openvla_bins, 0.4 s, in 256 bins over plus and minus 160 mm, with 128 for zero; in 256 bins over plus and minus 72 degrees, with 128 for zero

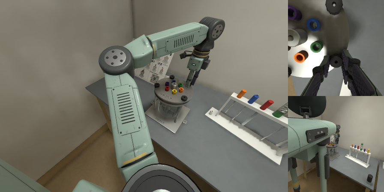R 240 -71 567, 0 71 70, 66 -53 54, 24. Base. Head 22 45. Camera 1352, 0 -71 -70

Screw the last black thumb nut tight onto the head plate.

128 128 128 128 189 188 33 128 128 128 128 128
